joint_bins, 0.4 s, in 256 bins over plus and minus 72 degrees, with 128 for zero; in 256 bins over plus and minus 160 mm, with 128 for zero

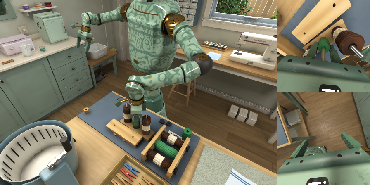R joints 56 65 -49 131 96 -105 -100, 434 -270 220, 43 8 -90, 19 -98 0, 110. L joints 62 67 -73 96 104 -94 -157, 436 407 74, 1 1 -100, -56 -83 -1, 40. Torso joints 417. Base. Camera 728 828 650, -46 -64 -62, -81 59 0

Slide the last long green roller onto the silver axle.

128 128 128 128 128 128 128 255 128 128 128 128 128 128 128 124 128 128 128 128
